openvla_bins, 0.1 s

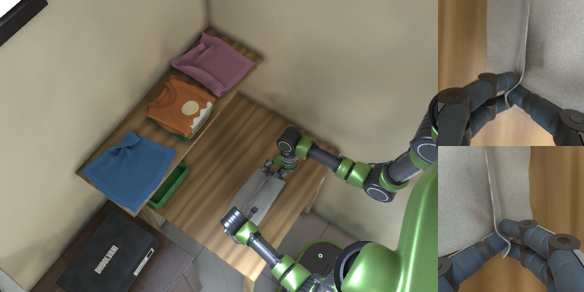R 195 101 1782, -48 34 81, -74 -65 -17, 0, tips 0 -11 141, 12 -3 144, -12 -3 144. L 62 282 1703, -19 -5 98, 74 65 18, 0, tips 0 5 143, 12 -3 146, -12 -3 146. Base. Camera 2493, -4 -44 -90

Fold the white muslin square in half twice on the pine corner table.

127 128 130 128 128 128 0 128 128 128 128 128 128 128 128 128 127 128 130 128 128 128 0 128 128 128 128 128 128 128 128 128 128 128 128
